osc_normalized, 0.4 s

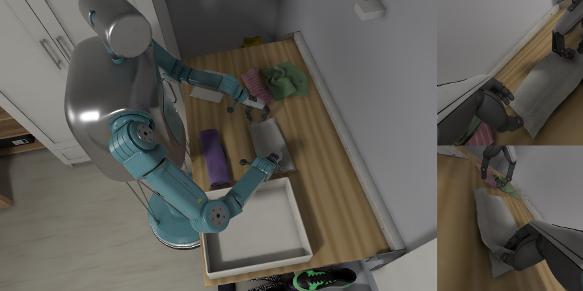R 470 -147 804, 1 8 -100, 74 67 6, 5, tips 16 40 122, 20 59 124, 5 62 124. L 465 77 855, 3 -5 -100, -98 18 -4, 40, tips 15 -20 124, 21 -75 125, 4 -74 125. Base. Camera 252 -715 1915, 2 55 -84, 98 -19 -11

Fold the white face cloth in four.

[-0.001, 0.000, 0.019, -0.005, 0.019, 0.000, 1.00, 0.002, 0.025, -0.005, 0.003, -0.023, -0.008, 0.000, -0.024, -0.005, 0.000, 0.000, 0.000, 0.000, 0.000, 0.000, 0.18, 0.000, 0.000, 0.000, 0.000, 0.000, 0.000, 0.000, 0.000, 0.000, 0.000, 0.000, 0.000]
